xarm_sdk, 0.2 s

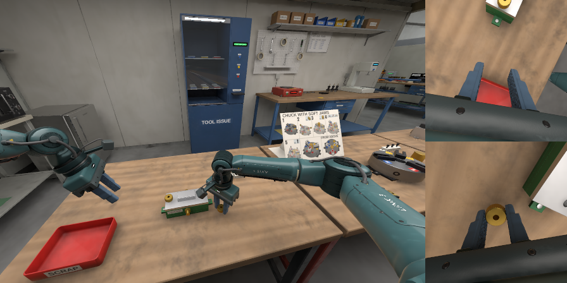R 463 -126 37, 0 0 -100, 78 62 0, 29. L 486 211 166, 8 -37 -93, -98 -21 0, 38. Base. Camera 119 -19 506, 87 -18 -46, -21 -98 0
right.set_servo_cartesian([462.7, -126.3, 36.6, -180.0, 0.3, 128.5])
right.set_gripper_position(221)
left.set_servo_cartesian([486.3, 210.7, 165.6, 179.8, -22.2, -77.9])
left.set_gripper_position(292)
base.move(0.0, 0.0, 0.0)

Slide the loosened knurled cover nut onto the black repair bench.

right.set_servo_cartesian([459.3, -128.4, 25.1, -180.0, 0.2, 122.3])
right.set_gripper_position(0)
left.set_servo_cartesian([486.1, 210.9, 165.7, 179.8, -22.3, -77.9])
base.move(-0.2, 0.1, 0.0)
